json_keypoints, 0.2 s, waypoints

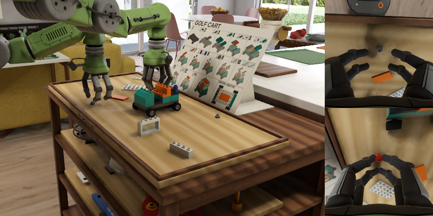R 614 83 44, 0 0 -100, -100 -1 0, 11, tips 19 -13 146, 18 14 146, -18 5 146, -18 -6 146. L 402 116 34, 0 0 -100, 0 100 0, 47, tips 18 34 134, 18 -29 131, -18 -30 131, -18 30 131. Base. Camera -14 -950 404, 50 80 -34, 85 -53 1
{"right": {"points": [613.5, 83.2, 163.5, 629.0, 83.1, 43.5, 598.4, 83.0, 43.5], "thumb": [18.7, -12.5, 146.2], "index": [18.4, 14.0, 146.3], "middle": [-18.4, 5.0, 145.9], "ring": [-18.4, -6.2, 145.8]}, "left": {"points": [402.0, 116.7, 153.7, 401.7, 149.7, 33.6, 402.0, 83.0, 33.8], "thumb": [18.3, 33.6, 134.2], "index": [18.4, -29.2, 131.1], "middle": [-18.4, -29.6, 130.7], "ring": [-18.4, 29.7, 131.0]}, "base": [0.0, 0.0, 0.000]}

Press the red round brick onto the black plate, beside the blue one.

{"right": {"points": [613.7, 75.0, 190.5, 623.6, 73.2, 70.5, 603.9, 76.2, 70.5], "thumb": [18.7, 17.4, 128.2], "index": [18.4, -28.0, 118.3], "middle": [-18.4, -33.0, 115.9], "ring": [-18.4, 31.8, 116.8]}, "left": {"points": [401.8, 116.6, 153.9, 401.6, 142.0, 33.8, 401.8, 90.6, 33.9], "thumb": [18.3, 27.6, 137.2], "index": [18.4, -15.2, 126.0], "middle": [-18.4, -15.6, 125.7], "ring": [-18.4, 15.7, 126.0]}, "base": [-0.2, 0.1, 0.000]}
